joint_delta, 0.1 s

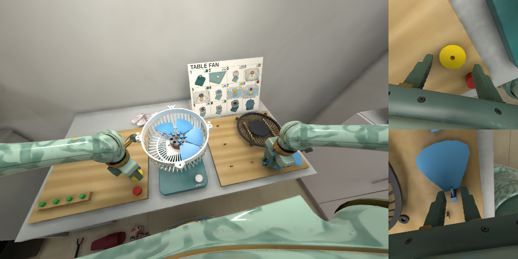R joints 83 84 -115 126 83 -70 -20, 294 -381 826, 0 0 -100, -100 3 0, 26. L joints 85 45 -109 119 92 -84 56, 373 183 843, 0 0 -100, -74 -67 0, 66. Torso joints 337. Base. Camera 139 -17 1366, 59 -13 -79, -22 -98 0

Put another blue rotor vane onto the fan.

R500501500502500499501474 B500500500
